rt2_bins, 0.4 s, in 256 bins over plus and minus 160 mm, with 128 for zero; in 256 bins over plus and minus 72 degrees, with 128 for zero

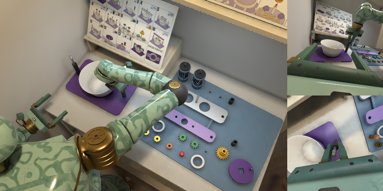R 403 -363 950, 12 -22 -97, -87 -50 1, 21. L 391 -64 979, 48 -88 4, -88 -48 -1, 110. Base. Camera -190 -333 2025, 43 -9 -90, -29 -96 -4

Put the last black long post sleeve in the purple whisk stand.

0 128 128 117 128 128 128 255 128 128 128 128 128 128 0 128 128 128
